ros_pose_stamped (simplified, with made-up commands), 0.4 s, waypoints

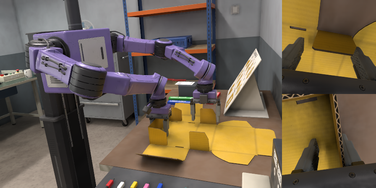R 421 -39 15, -1 0 -100, -100 0 1, 43. L 587 93 39, 1 -5 -100, 100 0 1, 94. Base. Camera 730 -882 443, -39 88 -27, 92 38 -9
right_pose: {position: {x: 0.4209, y: -0.0392, z: 0.0150}, orientation: {x: 0.707, y: -0.707, z: -0.004, w: 0.003}}
right_gripper: {position: 0.0433}
left_pose: {position: {x: 0.5875, y: 0.0934, z: 0.0390}, orientation: {x: 0.706, y: 0.708, z: -0.014, w: 0.020}}
left_gripper: {position: 0.0938}
base: {forward: 0.0000, left: 0.0000, turn_left: 0.000}

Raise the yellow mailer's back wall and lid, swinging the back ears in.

right_pose: {position: {x: 0.4232, y: -0.0408, z: 0.0072}, orientation: {x: 0.707, y: -0.707, z: -0.008, w: 0.009}}
right_gripper: {position: 0.0439}
left_pose: {position: {x: 0.5739, y: 0.1192, z: 0.0516}, orientation: {x: 0.706, y: 0.708, z: -0.002, w: 0.001}}
base: {forward: 0.0001, left: 0.0000, turn_left: 0.000}
